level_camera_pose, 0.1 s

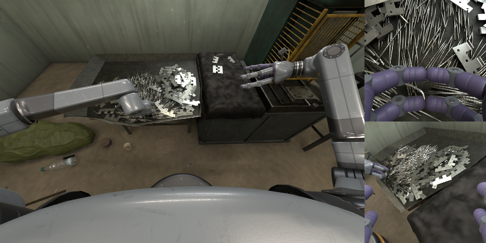R 329 389 542, -83 44 34, 49 27 83, 151, tips 22 -87 176, 22 87 176, -22 87 176, -22 -87 176. L -233 586 484, -12 81 58, 98 0 20, 0, tips 22 9 155, 22 -7 155, -22 -9 155, -22 10 155. Camera 637, 0 83 56, 100 0 0
R582597385417544534549527583151t500500500i500500500m500500500r500500500 L442647371488581558598500520000t500500500i500500500m500500500r500500500

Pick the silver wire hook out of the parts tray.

R582597386417544534549527583151 L442647376481581556595500532000t500499500i500502499m500501499r500498499
